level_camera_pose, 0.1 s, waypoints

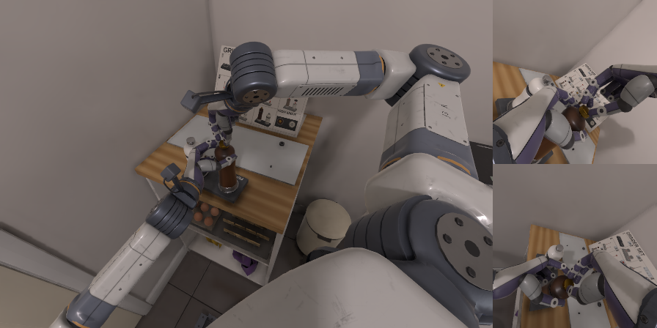R -59 331 402, -1 100 0, -52 -1 85, 10, tips 14 33 125, 24 59 125, 6 56 124, -10 40 66, -21 39 59. L -56 376 403, 82 9 57, 57 1 -82, 41, tips 15 -16 124, 25 -69 125, 7 -74 125, -10 -43 56, -22 -41 51. Base. Head -37 47. Camera 1411, 0 73 68, 100 0 0
R485583351499600500448499585010t500500500i500500500m500500500r500500500l500500500 L486594351582509557557501418041t500500500i500500500m500500500r500500500l500500500 B500500500 E500500

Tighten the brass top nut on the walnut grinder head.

R485582351500600500445500584009t501505499i500501500m501510506l501500500 L486595351582509557557500418027t501472494i497512497m499518494l501501501 E498501
